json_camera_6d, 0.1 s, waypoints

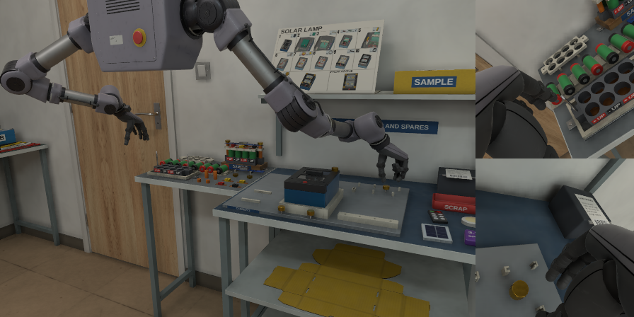R 535 68 1257, 3 97 23, 97 -9 22, 34, tips 15 22 124, 23 72 126, 5 72 125, -11 40 66, -27 38 60. L -439 -80 1554, 3 97 24, -48 22 -85, 96, tips 15 12 123, 26 -105 124, 5 -106 125, -16 -106 122, -40 -102 103. Base. Camera 451, -3 -97 -23
{"right": {"position": [0.535, 0.068, 1.257], "rotation": [-0.232, -0.221, 0.947, 0.972, -0.086, 0.218], "gripper": 0.034, "thumb": [0.015, 0.022, 0.124], "index": [0.023, 0.072, 0.126], "middle": [0.005, 0.072, 0.125], "ring": [-0.011, 0.040, 0.066], "little": [-0.027, 0.038, 0.060]}, "left": {"position": [-0.439, -0.080, 1.554], "rotation": [0.876, 0.087, -0.474, -0.481, 0.221, -0.849], "gripper": 0.096, "thumb": [0.015, 0.012, 0.123], "index": [0.026, -0.105, 0.124], "middle": [0.005, -0.106, 0.125], "ring": [-0.016, -0.106, 0.122], "little": [-0.040, -0.102, 0.103]}, "base": [0.000, 0.000, 0.000]}

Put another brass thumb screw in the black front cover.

{"right": {"position": [0.535, 0.068, 1.254], "rotation": [-0.226, -0.224, 0.948, 0.974, -0.080, 0.214], "gripper": 0.034, "thumb": [0.015, 0.023, 0.124], "index": [0.022, 0.072, 0.126], "middle": [0.005, 0.072, 0.125], "ring": [-0.012, 0.040, 0.065], "little": [-0.027, 0.038, 0.060]}, "left": {"position": [-0.439, -0.079, 1.552], "rotation": [0.876, 0.086, -0.474, -0.480, 0.219, -0.849], "gripper": 0.096, "thumb": [0.015, 0.012, 0.123], "index": [0.026, -0.105, 0.124], "middle": [0.005, -0.106, 0.125], "ring": [-0.016, -0.106, 0.122], "little": [-0.040, -0.102, 0.103]}, "base": [0.027, 0.014, 0.000]}
